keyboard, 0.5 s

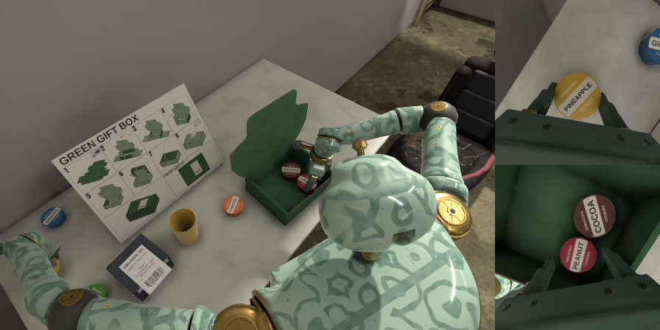R 207 877 628, -17 98 3, 20 0 98, 86. L -621 887 308, -34 93 10, 36 3 93, 72. Base. Camera 1835, -1 79 62, 100 1 0

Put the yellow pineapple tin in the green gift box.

R> d34 r62 w29 q10 l1 L> d75 r54 w26 k11 e3 j17 x10
